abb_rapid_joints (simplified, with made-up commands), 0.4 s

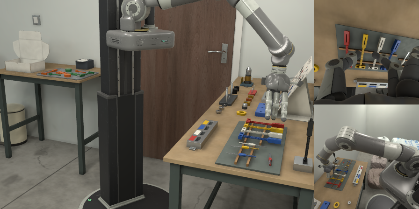R joints -45 69 -24 70 12 53 53, 641 334 92, 3 -6 -100, 65 -76 7, 31, tips 0 -28 176, 30 124 158, 0 26 178, -30 124 157. Torso joints 972. Base. Camera 1550 -913 556, -79 55 -28, 57 82 2
MoveAbsJ [-45.1,69.1,-23.6,70.2,11.7,53.3,53.0], v10, fine, tool0;
g_MoveTo 30.9;
Set_thumb [0.0,-28.1,175.8];
Set_index [30.3,124.0,157.7];
Set_middle [0.0,26.1,178.3];
Set_ring [-30.3,124.3,157.4];
Set_torso [971.6];
Set_base [0.0,0.0,0.0];

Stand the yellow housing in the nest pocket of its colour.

MoveAbsJ [-46.8,74.0,-25.4,65.2,13.3,54.0,61.0], v100, fine, tool0;
g_MoveTo 30.8;
Set_thumb [0.0,-28.6,175.8];
Set_index [30.3,124.7,157.2];
Set_middle [0.0,26.6,178.1];
Set_ring [-30.3,125.0,156.6];
